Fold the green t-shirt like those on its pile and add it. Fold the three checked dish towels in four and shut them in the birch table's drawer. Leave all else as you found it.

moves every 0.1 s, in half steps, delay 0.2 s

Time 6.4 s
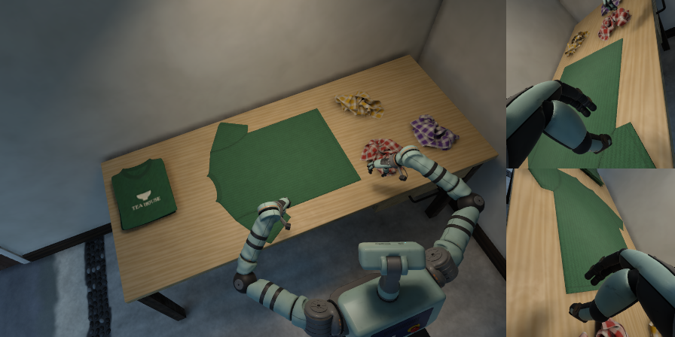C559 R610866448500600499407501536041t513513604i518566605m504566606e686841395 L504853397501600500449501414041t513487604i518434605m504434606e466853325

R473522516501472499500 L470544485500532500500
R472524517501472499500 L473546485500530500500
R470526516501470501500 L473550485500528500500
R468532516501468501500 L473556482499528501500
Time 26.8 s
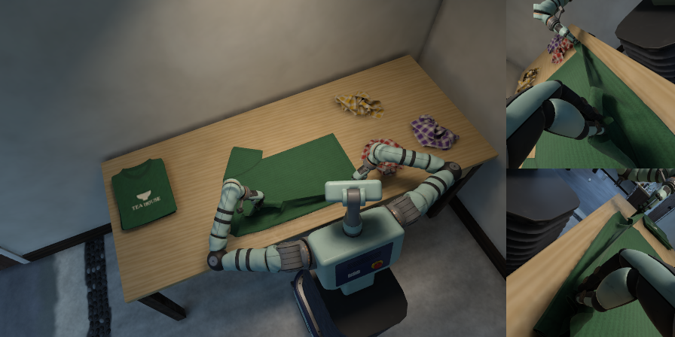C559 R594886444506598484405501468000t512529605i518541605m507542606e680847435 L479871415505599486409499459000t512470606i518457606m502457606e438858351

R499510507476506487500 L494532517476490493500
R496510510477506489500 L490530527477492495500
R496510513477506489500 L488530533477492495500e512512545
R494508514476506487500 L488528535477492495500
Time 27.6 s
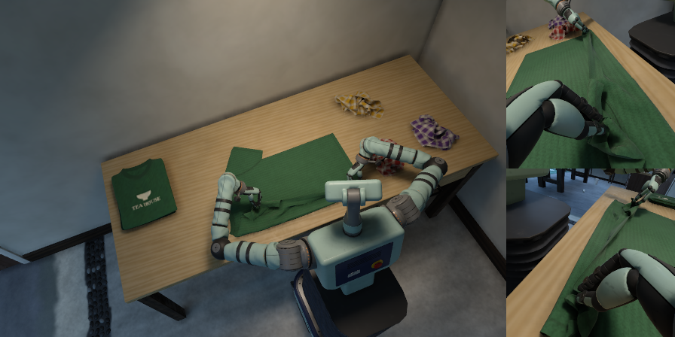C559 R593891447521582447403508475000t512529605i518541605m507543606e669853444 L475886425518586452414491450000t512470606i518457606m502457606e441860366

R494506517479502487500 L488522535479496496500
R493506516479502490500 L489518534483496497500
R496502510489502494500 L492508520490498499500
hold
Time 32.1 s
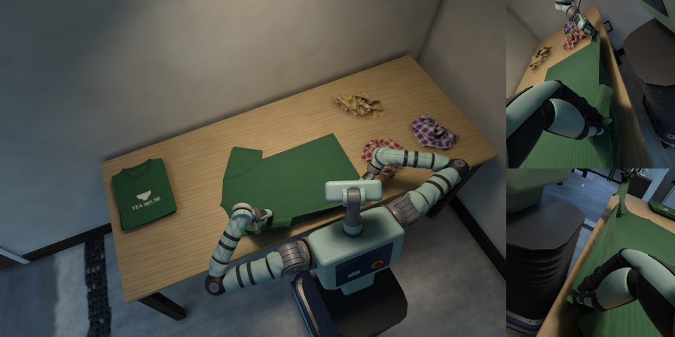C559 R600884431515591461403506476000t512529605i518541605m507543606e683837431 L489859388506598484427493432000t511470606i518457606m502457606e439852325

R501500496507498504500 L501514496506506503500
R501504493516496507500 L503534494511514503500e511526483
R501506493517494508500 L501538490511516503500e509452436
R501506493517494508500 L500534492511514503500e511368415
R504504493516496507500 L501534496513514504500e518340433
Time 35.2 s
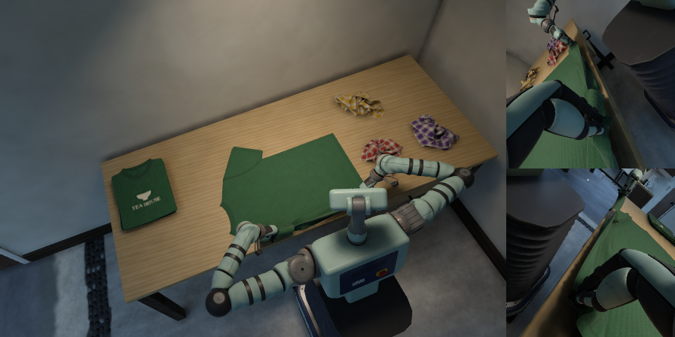C559 R600888430506598483404501471000t512529605i518541605m507543606e687841421 L493875377500600500415500448000t512470606i518457606m502457606e449816299

R492498528 B484500500
R490496527 B484500500
R492496526 B485500500
R492498526 B486500501
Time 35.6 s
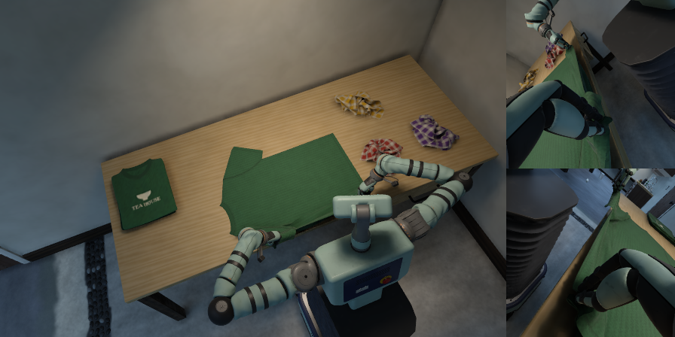C559 R600888430506598483404501470000t512529605i518541605m507543606e686845419 L495875370500600500415500448000t512470606i518457606m502457606e452816292

R490498524 B486500501
R492498523 B487501500
R494496517 B489501500
R496496516 B490500500
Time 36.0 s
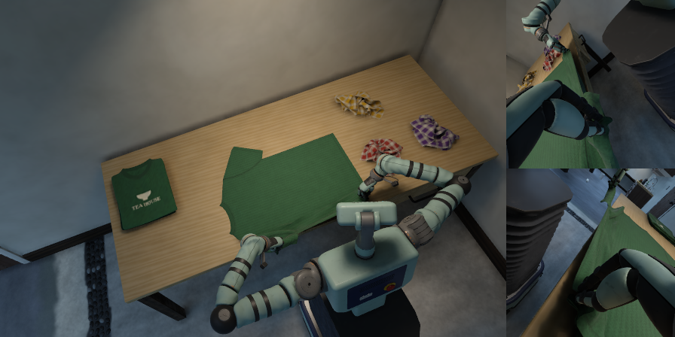C559 R600888430507598483405501470000t512529605i518541605m507543606e685847416 L497875365500600500415500448000t512470606i518457606m502457606e454816287

R494498514 B492500500
R497498511 B494500500
R499498507 B495500501
R499498504
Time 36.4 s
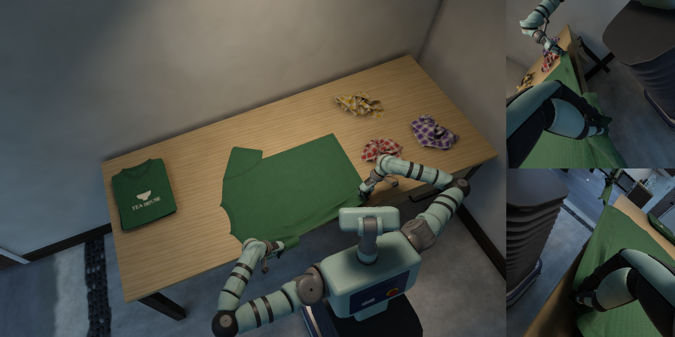C559 R600888429506598484405501470000t512529605i518541605m507543606e684848415 L499875361500600500415500448000t512470606i518457606m502457606e455816283

hold
hold
hold
hold
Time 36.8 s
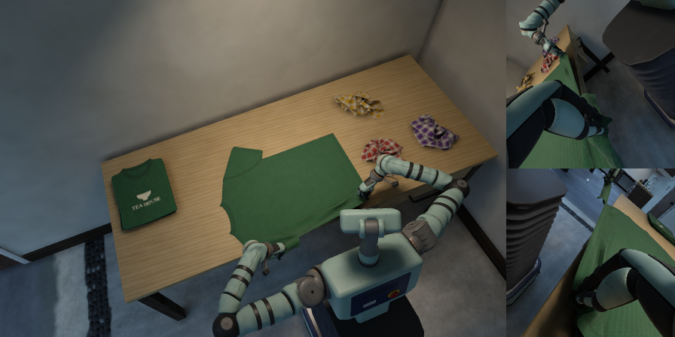C559 R600888429507598484405501470000t512529605i518541605m507543606e684848415 L499875360500600500415500447000t512470606i518457606m502457606e455816282

hold
hold
hold
hold
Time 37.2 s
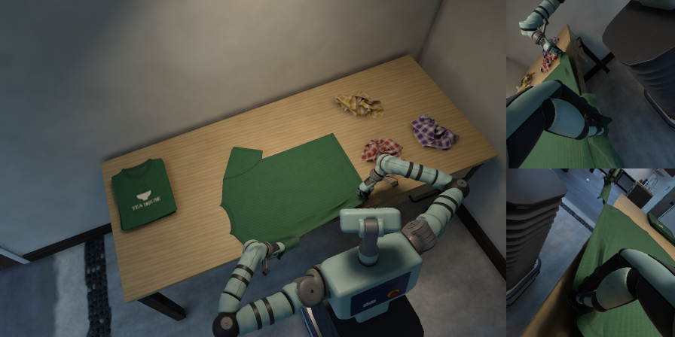C559 R600888430506598484405501470000t512529605i518541605m507543606e684848415 L499875360500600500415500447000t512470606i518457606m502457606e455816282

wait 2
R503502491494500497500 L492492523497500500500
R506506486487500496500 L483488548494500497500e478494562
R506510486486500494500 L481488560493500496500e478494571
R506510486486500494500 L478488560493502499500e485482572
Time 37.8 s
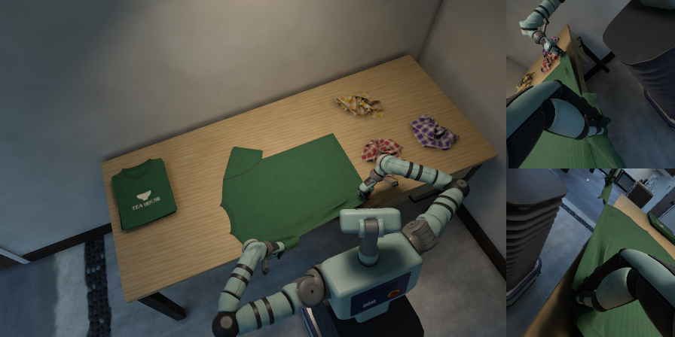C559 R600889428508598481405502470000t512529605i518541605m507543606e684849415 L498874363501600498415500448000t512470606i518457606m502457606e453816289

R507508484486500494500 L479488558494502500500
R507506484487500496500 L482486552496500499500
R506504489 L490490530
R503500494
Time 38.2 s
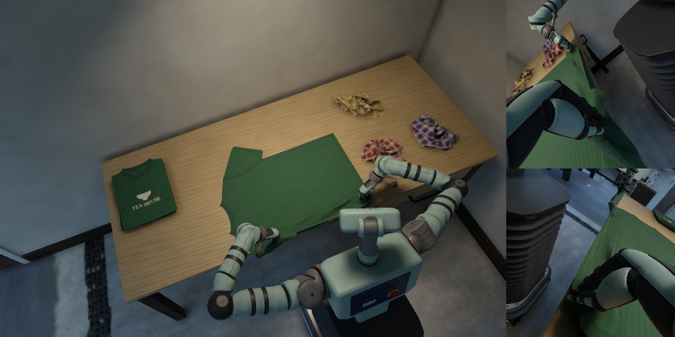C559 R602891425512595470405502470000t512529605i518541605m507543606e683850415 L493872377503600492414498449000t512470606i518457606m502457606e451811303

R501496496500500500500
hold
hold
hold
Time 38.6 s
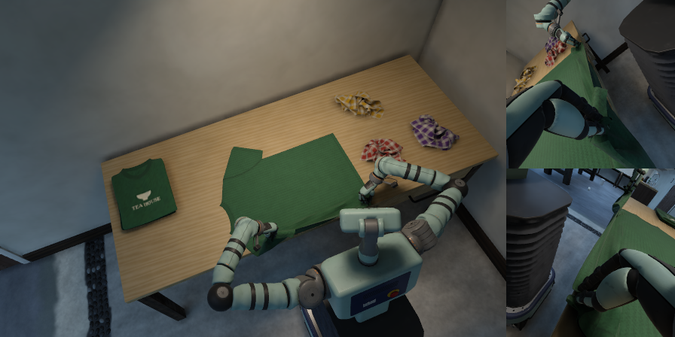C559 R602892424512594468405502470000t512529605i518541605m507543606e683850415 L492872379503600492414499448000t512470606i518457606m502457606e451810304

R500498500
hold
L501496496
hold
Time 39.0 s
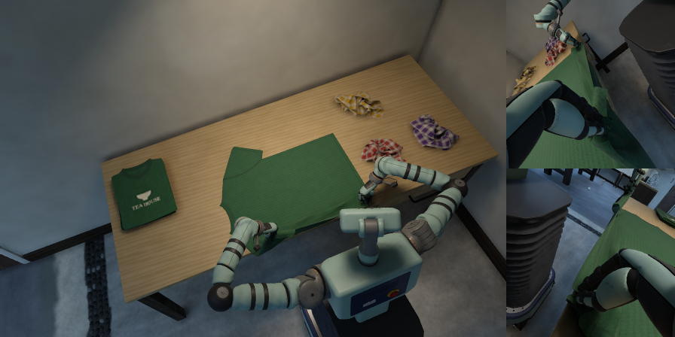C559 R602892424512594468405502470000t512529605i518541605m507543606e683850415 L492872379503600492414499448000t512470606i518457606m502457606e451810304

hold
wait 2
B504500500
B515500500
B530499500
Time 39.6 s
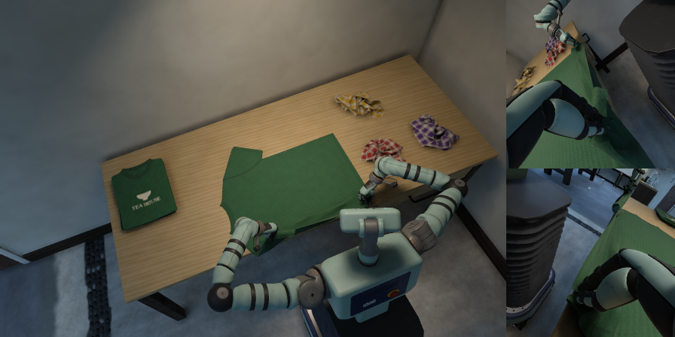C559 R602892424512594468405502470000t512529605i518541605m507543606e683850416 L492872379503600492414499448000t512470606i518457606m502457606e451811305

R497502509 B542499500
B548499500
B547499501
L501496496500500500500 B539499501
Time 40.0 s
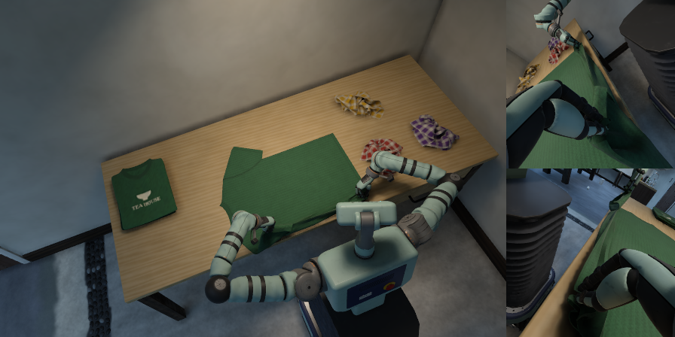C559 R597892438512594468405502470000t512529605i518541605m507543606e677850431 L487872392503600492415499448000t512470606i518457606m502457606e445810321

B526499500
hold
hold
hold
